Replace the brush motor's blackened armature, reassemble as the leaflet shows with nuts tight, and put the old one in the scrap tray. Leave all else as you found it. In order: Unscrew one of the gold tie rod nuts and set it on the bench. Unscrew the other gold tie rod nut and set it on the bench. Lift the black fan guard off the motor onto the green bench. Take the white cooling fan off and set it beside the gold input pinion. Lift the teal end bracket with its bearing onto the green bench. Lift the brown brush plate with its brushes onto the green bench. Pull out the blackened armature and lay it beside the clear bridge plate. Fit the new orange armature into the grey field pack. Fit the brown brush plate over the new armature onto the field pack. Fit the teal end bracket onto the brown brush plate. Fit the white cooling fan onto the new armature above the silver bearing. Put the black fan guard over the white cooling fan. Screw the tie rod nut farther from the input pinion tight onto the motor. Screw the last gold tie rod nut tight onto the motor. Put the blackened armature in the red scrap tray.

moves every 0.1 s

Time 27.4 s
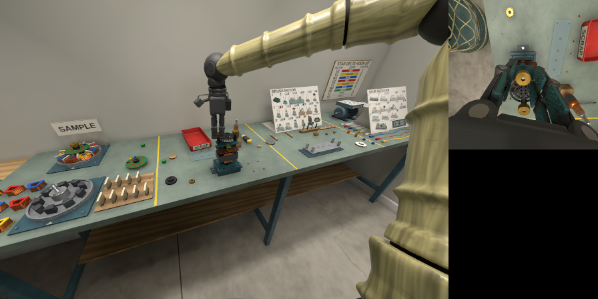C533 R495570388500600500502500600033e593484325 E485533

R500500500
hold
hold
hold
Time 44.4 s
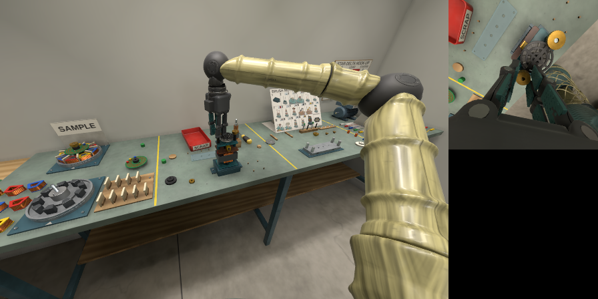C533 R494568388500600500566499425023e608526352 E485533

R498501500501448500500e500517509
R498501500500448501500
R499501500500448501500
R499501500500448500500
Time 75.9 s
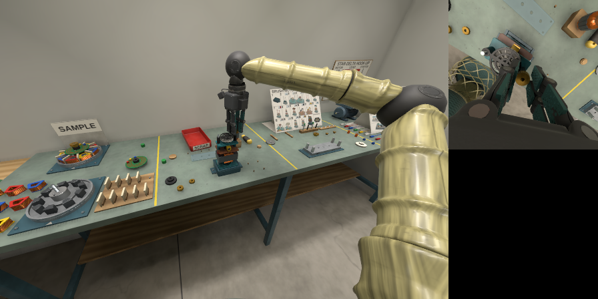C533 R512568395500600500579500562024e621531347 E485533

hold
R500499499500500500500
hold
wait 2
R500500499500504500510
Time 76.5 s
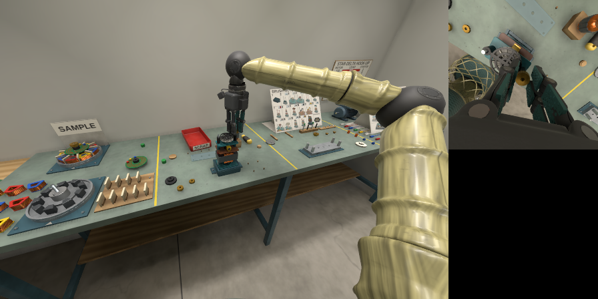C533 R512568395500600500578500563024e621532347 E485533

R500500499499522499500
R500501499499540499500
R498501499500549500500
R499500499500552500500
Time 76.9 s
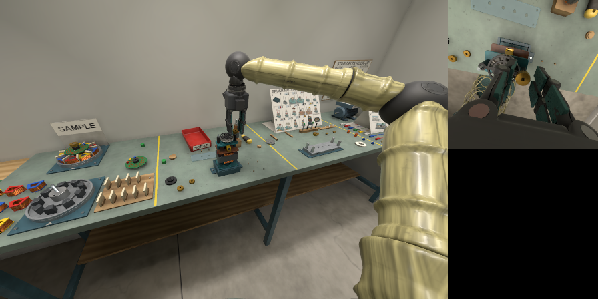C533 R512569395500600500599500516034e620528346 E485533

R500499500500552500500
R499500500500551500500
R499500499500551500500e498489495
R499499499500552500500
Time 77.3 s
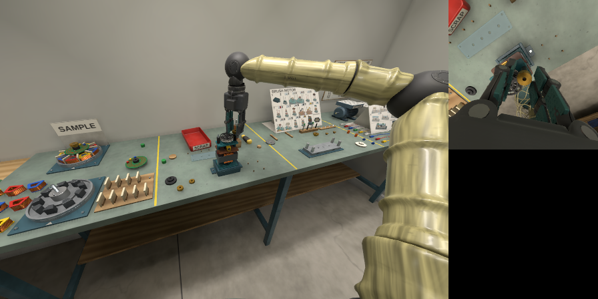C533 R512569394501600500581499441034e620522343 E485533

R500500500500552500500
R500499500500552500500
R499499499500552500500
R499499499500552500500
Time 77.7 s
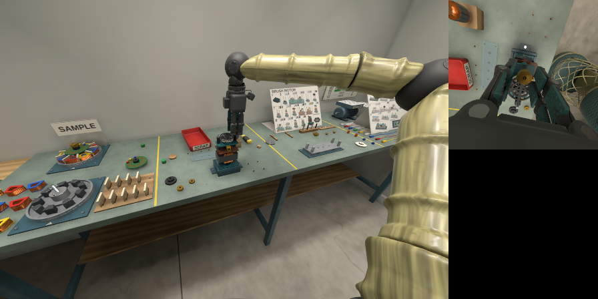C533 R512569394501600499514499401034e618516340 E485533

R500499500501551500500e497487492
R500499500500551500500
R500500500500552500500
R499500499500553500500
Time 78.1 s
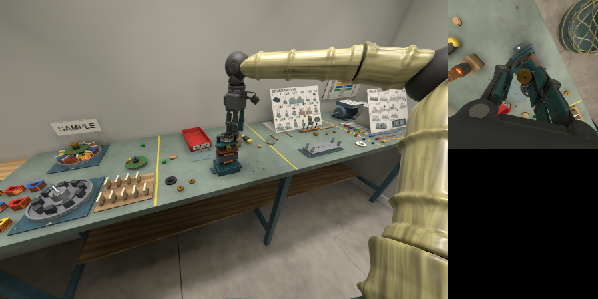C533 R512569394501600499439500420034e616509336 E485533

R499499499500554500500
R500499499500554500500
R500500500500554500500
R499500499500554500500
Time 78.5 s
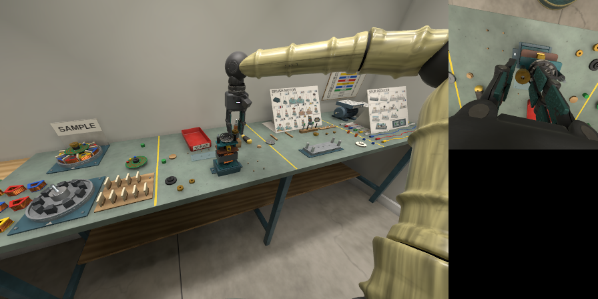C533 R512569394500600499400500491034e613500331 E485533

R499499499500554499500
R499499500500554499500
R499499500501554500500e487479486
R500499500501554500500
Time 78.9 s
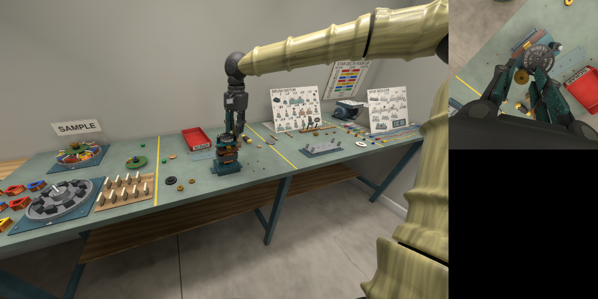C533 R512569394501600499420501560034e607490324 E485533

R500499499500554500500
R499499499500554500500
R499499500500547500500
R500500500500527500500
